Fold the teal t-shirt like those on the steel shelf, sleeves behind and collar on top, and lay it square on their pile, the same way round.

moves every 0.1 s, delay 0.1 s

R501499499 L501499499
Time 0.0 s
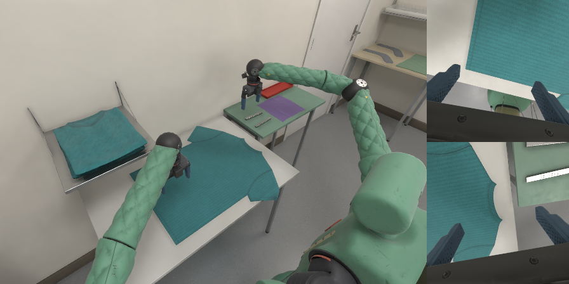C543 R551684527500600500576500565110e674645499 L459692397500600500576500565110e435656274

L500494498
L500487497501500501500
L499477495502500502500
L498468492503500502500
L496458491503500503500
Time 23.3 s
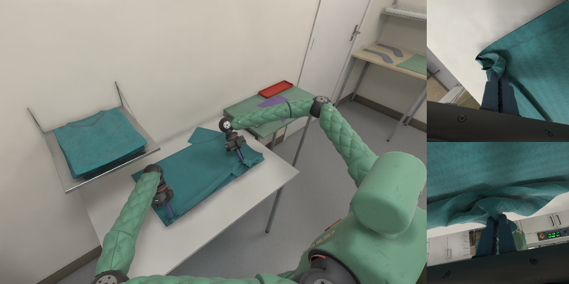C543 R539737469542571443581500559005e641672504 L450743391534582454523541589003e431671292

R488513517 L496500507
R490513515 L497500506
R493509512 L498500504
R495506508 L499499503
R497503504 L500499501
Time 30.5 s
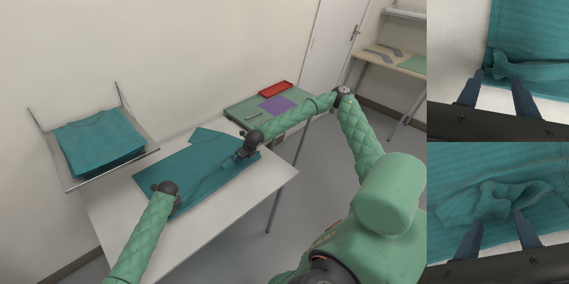C543 R536741475479594527580500560047e663658503 L446742393488598517580500560044e435674259

R500510501 L501506500
R501506501 L501504500500501500497
R502502500 L501501500
R502500500500500500497
R501499500500500500509
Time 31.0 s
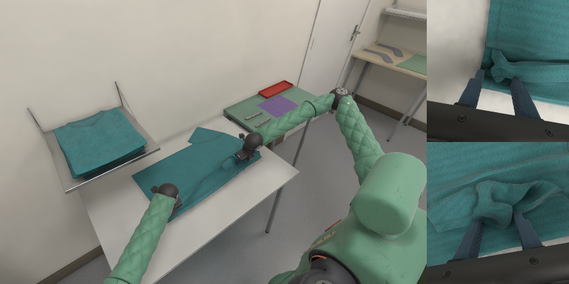C543 R536744476479594527580500560047e662660503 L446744393488598517580500559041e435675259

R501499500500500500490 L501499500500500501492
hold
hold
hold
hold
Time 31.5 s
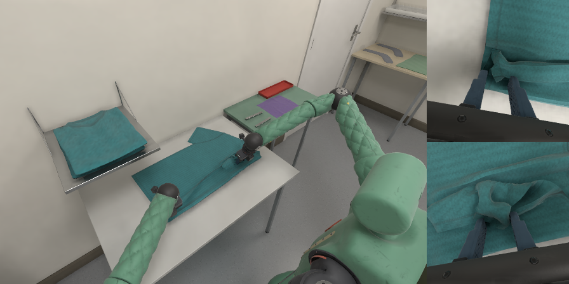C543 R536744476479594527580500560037e662660503 L446744393487598517580500559033e435675259

hold
R501499500500500500490 L501498500500500500493
R501499500500500500490
R501499500500500500504
hold
R501499499500500500490 L502498500500500500493
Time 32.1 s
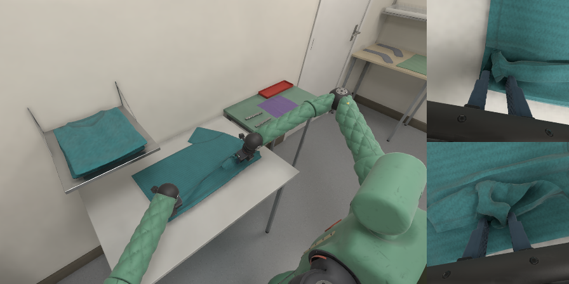C543 R536744476479594527580500560031e662660503 L446744393487598517580500559026e435675259

R501499499500500500490
R501499500500500500490
R501498500500500500503
R502498500500500500491 L501499500500500500493
hold
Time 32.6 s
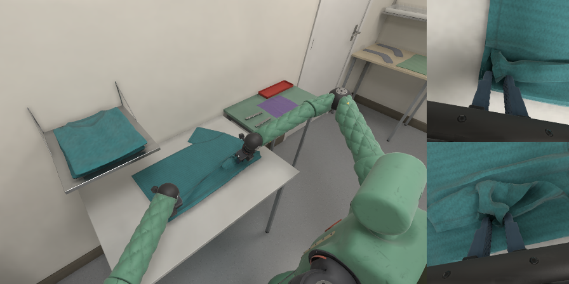C543 R536744476480594527580500560023e662660503 L446744393488598517580500559012e435675259

R501499500500500500490 L502498500
R501499500500500500490
R501499500500500500490
hold
R501499500500500501490 L501498500500500500503
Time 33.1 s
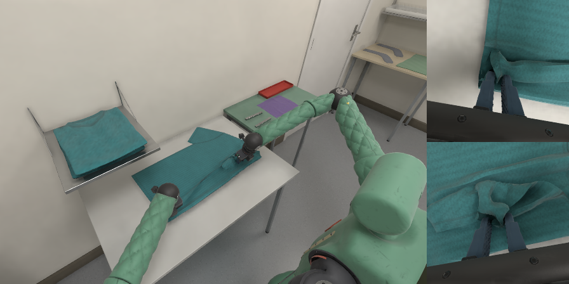C543 R536744476480594527580500560013e662660503 L446744393488598517580500559012e435675260

hold
R501499499500500500504
R501499499500500500496 L501499500500500500492
L501499500
hold
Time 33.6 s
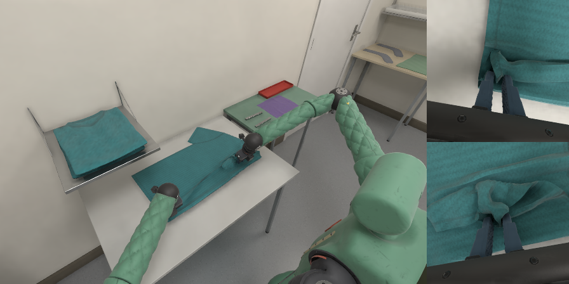C543 R536744476479594527580500560016e662660503 L446744393488598517580500559005e435675260

L502498500500500501503
R501498500500500500495 L502498500500500501495
hold
hold
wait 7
R501495501498501498500 L500496500499500499500
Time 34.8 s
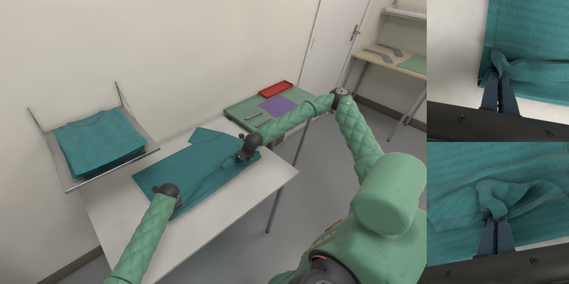C543 R536744476479594527580500560004e662660503 L446744393487598517580500559004e435675260

R500489502496501497500 L500493500497500498500
R498484504495500496500 L499490501497500497500
R497483506495500496500 L499489502497499497500
R496482506495500496500 L497489502497499498500
R495484507495500497500e492495499 L497490502496500498500
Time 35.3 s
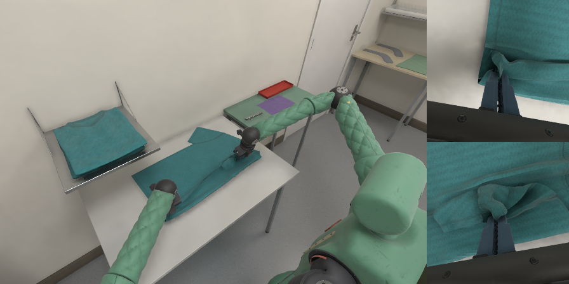C543 R535739477485597521580500559004e661657503 L445741394491599513580499560004e434674262

R494487509494500496500e489497499 L497492502496500497500
R493490511492500494500e486500500 L497493503495500497500
R491492514491500493500e481502500 L496494504495500496500
R489491516492500494500 L495493505495500496500
R489492515492500494500 L495494504495500496500
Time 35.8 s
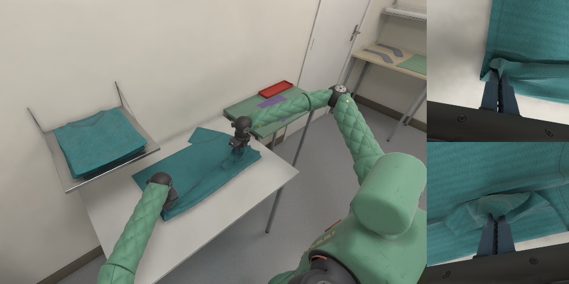C543 R531733483494599508580500559004e656655502 L443738395497600505580500560004e433672267

R490493514492500494500 L496494504495500497500
R492495512492500494500 L497495503495500497500
R495496509493500495500 L498496502495500497500e498495518
R498497504495500497500 L499497501497500498500
R500498501 L501497500499500499500
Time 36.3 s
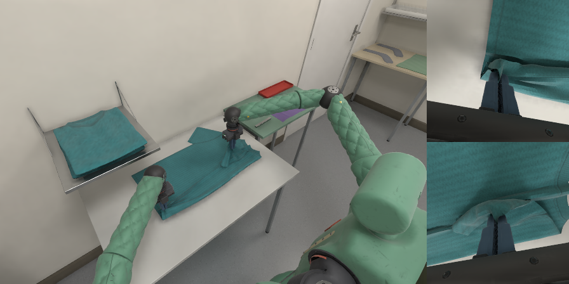C543 R526730490505600493580500559004e648657502 L440736397503600496580500560003e433670274

hold
hold
L501499500
hold
L501500501
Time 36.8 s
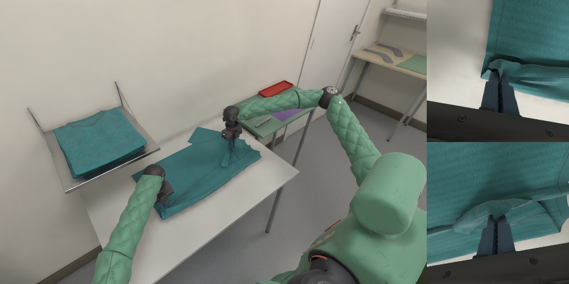C543 R525730490506599492580500559004e648657502 L440736397504600495580500560003e433669274

R502499500
L500499500
R501499500
R501499500
hold
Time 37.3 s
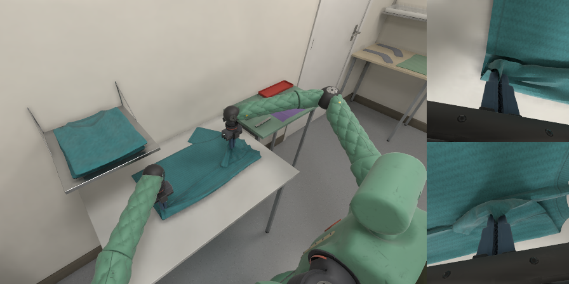C543 R525730490506599492580500559004e648657502 L440736398504600495580500560003e433669274

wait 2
R499500502497500497500 L503499498501500501500
R497501505494500495500 L504500497
R495502507493500494500 L504501495502500502500
R494502509493500494500 L505501495
R492503510493500494500 L506501494502500501500
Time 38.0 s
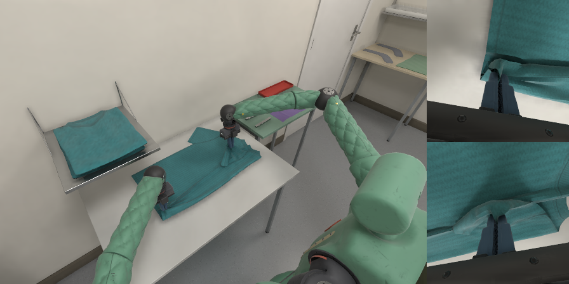C543 R524731492512598484580500559004e643659502 L441737396503600496580500560003e433670272

R492504511493500495500e472512498 L505502494502501501500
R492505512492499495500e471511497 L505502493502501502500
R492505512493500495500 L505502494
R492507510493500494500 L505502495501500501500
R492507511493500494500 L504503495
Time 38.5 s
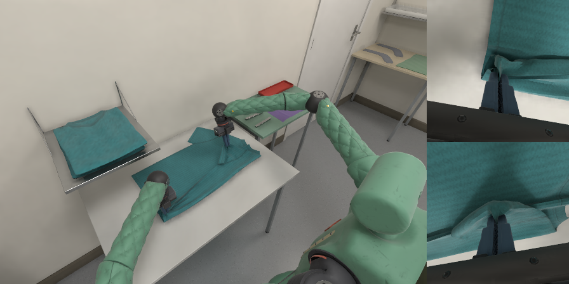C543 R519734498522593471580500560004e632663501 L443739393500600499580500559003e433671268

R493508511493500495500 L504503495
R493510511493500495500 L504503495
R493510510493500494500 L504503496
R494509509493500494500 L503503496
R495506507493500494500 L502502497
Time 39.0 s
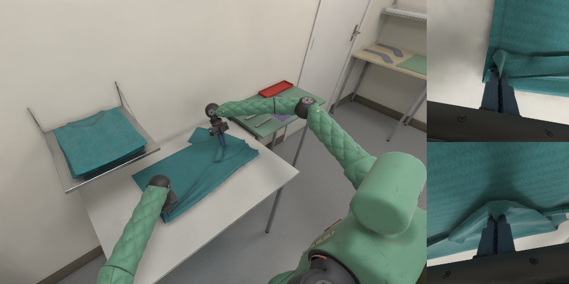C543 R514740505532584457580499560004e617672499 L444742391500600500580500559003e434672265

R497504505494500495500 L502501498
R500501503496500497500
hold
R502499500
R501499499
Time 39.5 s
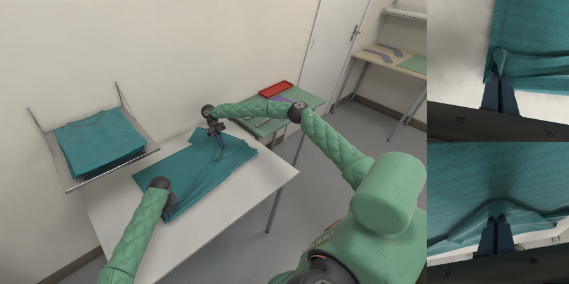C543 R513742507537578450580499560004e613676497 L445743390500600500580500559003e434673265

hold
hold
hold
hold
R502498499
hold
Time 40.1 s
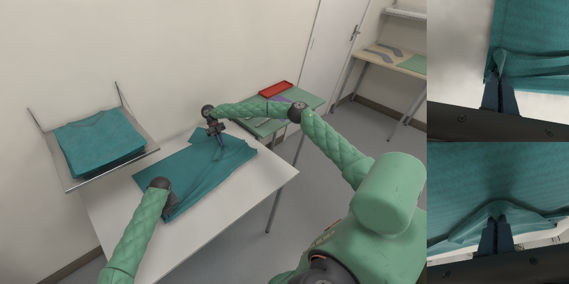C543 R512742506537579451580499560004e612676497 L445743390500600500580500559003e434673265

R501498500
hold
R503495497501500501500 L501498499
R507487492503500503500
R512478486504500504500e513486504 L502496499
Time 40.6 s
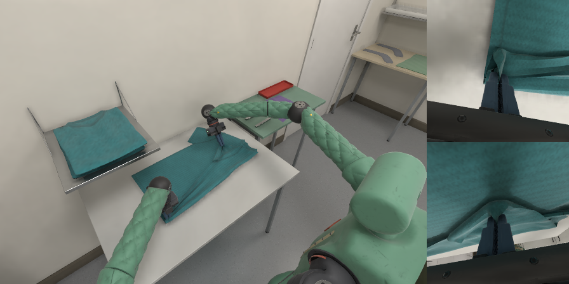C543 R513741506537579451580499560004e613675498 L445743390500600500580500559003e434673265

R516471481505500504500e520480504 L503496498
R519467477505500504500e524480504 L503496498
R521466474504500504500e525482504 L502496498
R521468473503500504500 L502495499
R522470472504500504500 L502496498
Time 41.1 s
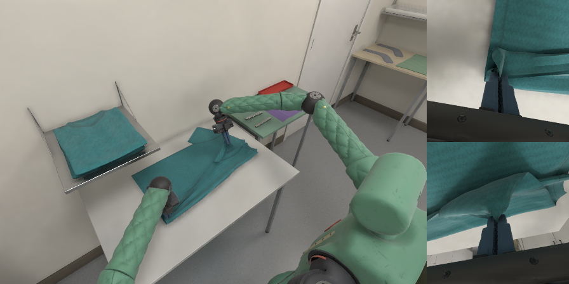C543 R523724492530587460580500560004e632661501 L445742389500600500580500559003e434673264

R522474472504500504500 L502496498
R522477473505500504500e521487501 L503495498
R521480473505500504500e519487500 L503495497
R521480472506500504500e519487499 L503495497
R523483472506500504500e519489499 L503495497
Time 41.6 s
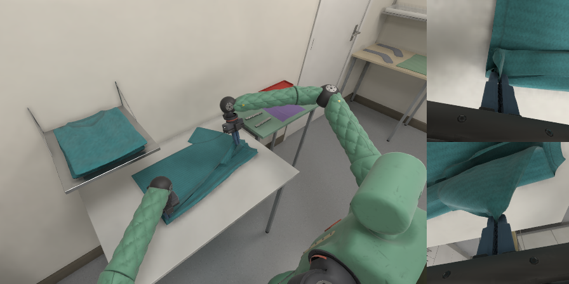C543 R532714479524592468580500560004e644654501 L446740388500600500580500559003e434672263

R523485472505500505500e519491499 L504495497
R523487472505500505500 L504495497
R523491471506500505500 L504496496
R522495472505500504500 L504497496
R523500471503500502500e513498500 L503499496
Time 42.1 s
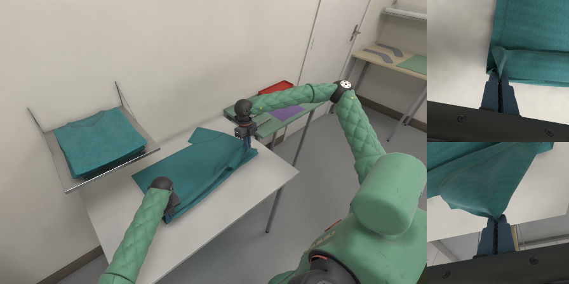C543 R544708463516597479580500560004e658648500 L447739386500600500580500559003e435672261

R523503471502500501500e511498500 L503499497
R524506470502500502500e511500500 L504499497
R525509471502500502500e510503500 L505499496
R524511471501500502500e508503500 L504499496
R522512473501500502500 L504499497
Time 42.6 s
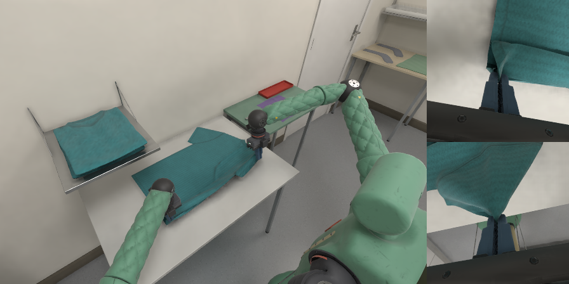C543 R556711448512598484580500560004e667647500 L449739384500600500580500559003e435673259

R520511476502500502500 L503499497
R518512478 L503499497
R517513478 L503499497
R517514479499500499500e498506502 L503500497
R517516480e498506502 L503501497
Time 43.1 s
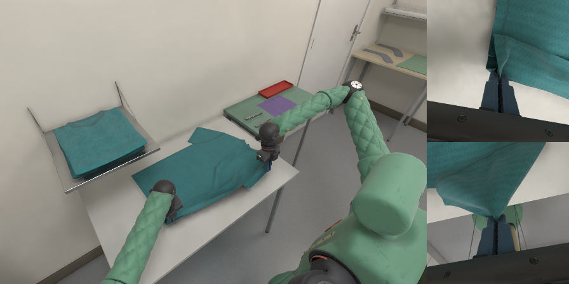C543 R565719435510598486580500560004e670649500 L450739383500600500580500559003e435673258

R516516481499500499500e498509503 L504501497
R514516483e497509503 L504500497
R511513487499500500500e497507502 L503500497
R509510490499500499500
R507506493
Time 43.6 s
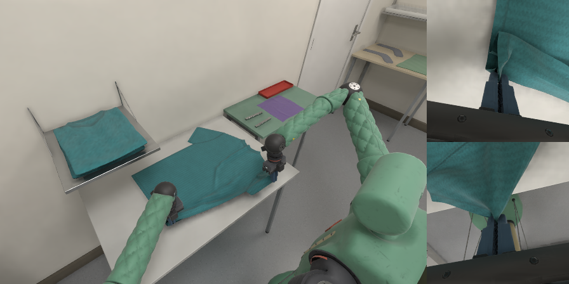C543 R572727426512598484580500560004e670651501 L451741381500600500580500559003e436674256

R503502497499500500500
hold
R501499500
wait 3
L502498499
hold
hold
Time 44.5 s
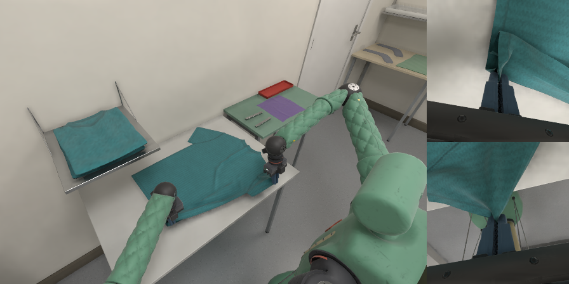C543 R572729425512598483580500560004e670652501 L451741381500600500580500559003e436674256

hold
L501498500
hold
R503500498 L501498499
R505501495499500499500 L501499498
R507502493 L502499498
R507502492498500499500 L502500498
R507502493 L502500498
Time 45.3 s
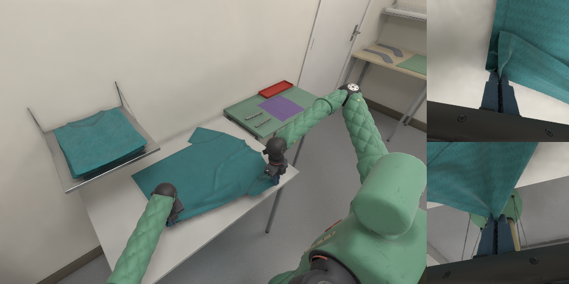C543 R574729423513598483580500560004e670653501 L451741380500600500580500559003e436674255

R506501494499500499500 L502499498
hold
hold
hold
hold
